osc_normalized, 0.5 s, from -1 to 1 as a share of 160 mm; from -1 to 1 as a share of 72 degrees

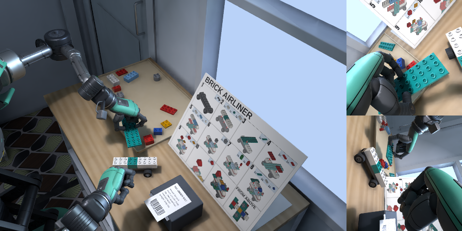R 535 -113 963, 61 35 -71, -14 93 34, 0, tips 21 44 80, 17 48 125, 6 44 75, -10 40 66, -22 39 60. L 518 160 905, -1 0 -100, -98 -20 1, 20, tips 16 -23 107, 17 -70 107, 6 -45 63, -10 -43 56, -22 -42 51. Base. Camera 622 -628 1717, 4 72 -69, 100 -6 0

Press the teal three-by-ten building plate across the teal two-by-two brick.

[0.000, 0.000, 0.000, 0.000, 0.000, 0.000, 1.00, 0.000, 0.000, 0.000, 0.000, 0.000, 0.000, 0.000, 0.000, 0.000, 0.000, 0.000, 0.000, 0.000, 0.000, 0.000, 0.093, -0.638, -0.031, -0.003, -0.002, -0.156, 0.91, 0.000, 0.000, 0.000, 0.000, 0.000, 0.000, 0.000, 0.000, 0.000, 0.000, 0.000, 0.000, 0.000, 0.000, 0.000, 0.000, 0.000, 0.000]
